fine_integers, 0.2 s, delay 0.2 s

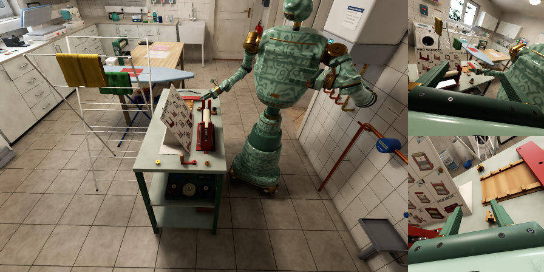R 254 -498 110, 60 -67 -45, -80 -52 -29, 60. L 438 103 494, -21 -98 -7, -98 20 9, 110. Base. Camera 1402 141 834, -68 -36 -64, -49 87 2
25371,-49835,10960,20560,-13622,14738,6031,43786,10263,49428,11489,-12967,9564,11000,0,0,0

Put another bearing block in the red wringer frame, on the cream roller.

24870,-49644,8309,20776,-16149,8156,6031,43799,10253,49427,11491,-12967,9561,11000,-11,-15,-3
